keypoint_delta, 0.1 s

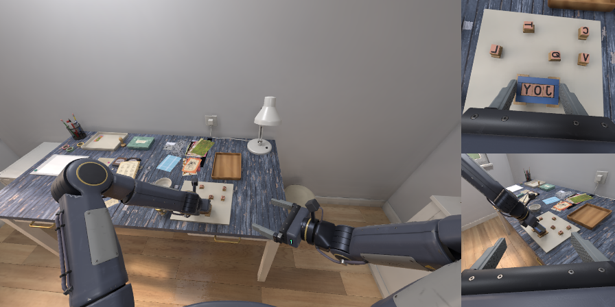R 114 526 320, -75 33 57, 62 6 78, 110. L -139 739 495, 4 85 53, 100 0 -9, 70. Camera 795, 0 65 76, 100 0 0

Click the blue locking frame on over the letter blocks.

R500500500 L500506500491501500510501498
